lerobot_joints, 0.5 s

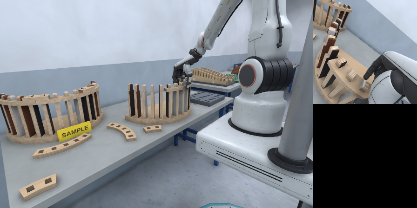R joints 34 4 125 41 32 -83, 537 -207 192, 2 0 -100, 100 1 2, 40, tips 22 25 177, 21 108 178, 9 63 100, -14 58 88, -31 56 80. Torso joints 531. Base. Camera -71 610 402, 68 -66 -31, -70 -71 -2
{"j1.pos": 34.2, "j2.pos": 3.9, "j3.pos": 124.5, "j4.pos": 41.4, "j5.pos": 32.0, "j6.pos": -83.1, "grip.pos": 29, "thumb_x.pos": 21.6, "thumb_y.pos": 24.7, "thumb_z.pos": 176.7, "index_x.pos": 21.2, "index_y.pos": 107.9, "index_z.pos": 178.2, "middle_x.pos": 8.9, "middle_y.pos": 63.2, "middle_z.pos": 99.9, "ring_x.pos": -14.5, "ring_y.pos": 57.7, "ring_z.pos": 88.3, "little_x.pos": -31.0, "little_y.pos": 56.3, "little_z.pos": 79.6, "t1.pos": 530.7, "forward.pos": 0.0, "left.pos": 0.0, "turn_left.pos": 0.0}

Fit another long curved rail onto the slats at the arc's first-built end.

{"j1.pos": 33.1, "j2.pos": -0.4, "j3.pos": 122.0, "j4.pos": 31.1, "j5.pos": 36.9, "j6.pos": -73.3, "grip.pos": 29, "thumb_x.pos": 21.6, "thumb_y.pos": 23.5, "thumb_z.pos": 176.7, "index_x.pos": 21.3, "index_y.pos": 109.1, "index_z.pos": 178.2, "middle_x.pos": 8.9, "middle_y.pos": 62.2, "middle_z.pos": 104.9, "ring_x.pos": -14.5, "ring_y.pos": 57.8, "ring_z.pos": 92.3, "little_x.pos": -30.8, "little_y.pos": 56.3, "little_z.pos": 83.4, "t1.pos": 530.8, "forward.pos": 0.1, "left.pos": -0.2, "turn_left.pos": 0.0}
